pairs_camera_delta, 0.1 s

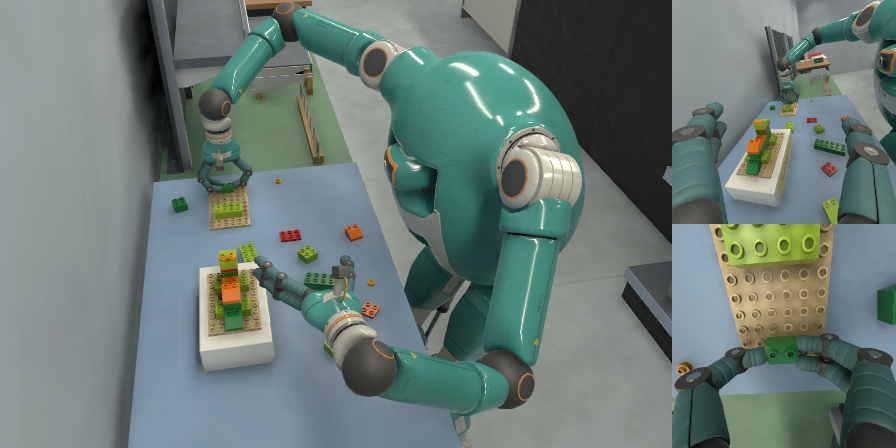R -275 -90 1532, 0 77 63, -99 10 -12, 25, tips 0 -23 129, 12 19 130, -12 19 130. L -50 67 974, -40 -52 76, 90 -4 44, 126, tips 0 75 145, 12 -74 147, -12 -74 147. Base. Camera 907, 0 -78 -63

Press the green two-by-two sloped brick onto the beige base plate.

R: position x=+0 y=+1 z=+1 grip=-15 thumb thumb_x=+0 thumb_y=+18 thumb_z=-10 index index_x=+0 index_y=-15 index_z=-8 middle middle_x=+0 middle_y=-16 middle_z=-8 | base forward=+0 left=+0 turn_left=+0.0
